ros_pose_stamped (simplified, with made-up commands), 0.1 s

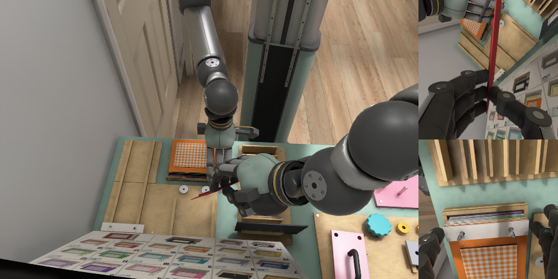R 341 -106 50, 1 0 -100, 98 20 1, 112, tips 0 -67 147, 23 76 146, 0 62 149, -23 76 146. L 548 -41 286, -22 -57 -79, 68 49 -55, 0, tips 0 8 144, 23 -6 146, 0 -6 146, -23 -6 146. Base. Camera 793 0 783, -55 -17 -82, -26 96 -2
right_pose: {position: {x: 0.3408, y: -0.1059, z: 0.0498}, orientation: {x: 0.633, y: 0.774, z: 0.002, w: 0.004}}
right_gripper: {position: 0.1116}
right_thumb: {thumb_x: 0.0000, thumb_y: -0.0670, thumb_z: 0.1468}
right_index: {index_x: 0.0230, index_y: 0.0761, index_z: 0.1461}
right_middle: {middle_x: 0.0000, middle_y: 0.0623, middle_z: 0.1488}
right_ring: {ring_x: -0.0230, ring_y: 0.0764, ring_z: 0.1462}
left_pose: {position: {x: 0.5481, y: -0.0411, z: 0.2860}, orientation: {x: 0.386, y: 0.864, z: -0.322, w: 0.014}}
left_gripper: {position: 0.0000}
left_thumb: {thumb_x: 0.0000, thumb_y: 0.0080, thumb_z: 0.1438}
left_index: {index_x: 0.0230, index_y: -0.0060, index_z: 0.1461}
left_middle: {middle_x: 0.0000, middle_y: -0.0061, middle_z: 0.1457}
left_ring: {ring_x: -0.0230, ring_y: -0.0057, ring_z: 0.1462}
base: {forward: 0.0000, left: 0.0000, turn_left: 0.000}

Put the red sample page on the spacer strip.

right_pose: {position: {x: 0.3408, y: -0.1058, z: 0.0498}, orientation: {x: 0.633, y: 0.774, z: 0.002, w: 0.004}}
right_gripper: {position: 0.1261}
right_thumb: {thumb_x: 0.0000, thumb_y: -0.0740, thumb_z: 0.1453}
right_index: {index_x: 0.0230, index_y: 0.0752, index_z: 0.1466}
right_middle: {middle_x: 0.0000, middle_y: 0.0727, middle_z: 0.1463}
right_ring: {ring_x: -0.0230, ring_y: 0.0745, ring_z: 0.1465}
left_pose: {position: {x: 0.5482, y: -0.0410, z: 0.2860}, orientation: {x: 0.386, y: 0.864, z: -0.322, w: 0.014}}
left_thumb: {thumb_x: 0.0000, thumb_y: -0.0062, thumb_z: 0.1361}
left_index: {index_x: 0.0230, index_y: 0.0022, index_z: 0.1425}
left_middle: {middle_x: 0.0000, middle_y: -0.0001, middle_z: 0.1426}
left_ring: {ring_x: -0.0230, ring_y: 0.0022, ring_z: 0.1427}
base: {forward: -0.0001, left: -0.0001, turn_left: 0.000}
